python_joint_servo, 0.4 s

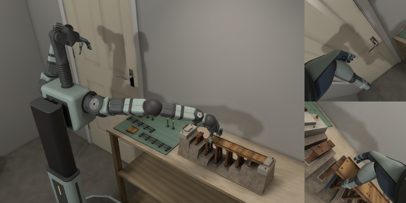R joints 138 73 -3 48 11 -43 -78, 422 -703 1019, 0 1 -100, 100 -5 0, 71, tips 12 -3 105, 20 81 106, 5 81 105, -8 35 52. L joints 161 -13 -54 100 -58 -28 6, 482 325 1309, 0 0 -100, -100 0 0, 81, tips 13 10 103, 18 -89 104, 3 -89 105, -11 -90 102. Torso joints 824. Base. Camera -820 -1270 2092, 67 53 -52, 59 -80 -6
right.servo_j([2.401, 1.277, -0.046, 0.837, 0.185, -0.756, -1.355])
right.gripper.move(0.071)
right.move_thumb(0.012, -0.003, 0.105)
right.move_index(0.020, 0.081, 0.106)
right.move_middle(0.005, 0.081, 0.105)
right.move_ring(-0.008, 0.035, 0.052)
left.servo_j([2.813, -0.232, -0.936, 1.739, -1.005, -0.492, 0.110])
left.gripper.move(0.081)
left.move_thumb(0.013, 0.010, 0.103)
left.move_index(0.018, -0.089, 0.104)
left.move_middle(0.003, -0.089, 0.105)
left.move_ring(-0.011, -0.090, 0.102)
torso.move(0.824)
base.move(0.000, 0.000, 0.000)

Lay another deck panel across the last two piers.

right.servo_j([2.772, 1.219, -0.169, 1.160, 0.419, -0.543, -1.387])
right.gripper.move(0.072)
right.move_thumb(0.012, -0.002, 0.105)
right.move_index(0.020, 0.082, 0.106)
right.move_middle(0.005, 0.082, 0.105)
right.move_ring(-0.008, 0.034, 0.055)
left.servo_j([2.813, -0.232, -0.936, 1.737, -1.005, -0.494, 0.111])
